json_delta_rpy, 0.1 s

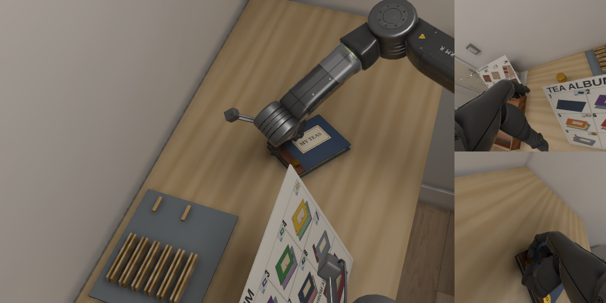R 438 -480 21, 0 0 -100, -44 -90 0, 4, tips 18 33 106, 23 59 108, 7 43 71, -10 40 63, -21 39 56. L 587 171 318, 0 0 -100, -100 0 0, 96, tips 15 12 123, 21 -106 124, 4 -106 125, -13 -107 122, -28 -104 102. Base. Camera 649 405 1116, -6 -63 -78, -99 13 -2

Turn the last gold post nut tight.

{"right": {"position": {"x": -0.2, "y": 0.0, "z": -0.6}, "rotation": {"roll": 0.0, "pitch": 0.0, "yaw": -0.5}, "grip": 0.00, "middle": {"middle_x": 0.0, "middle_y": 0.0, "middle_z": -0.9}, "little": {"little_x": -0.2, "little_y": -0.1, "little_z": -1.1}}}
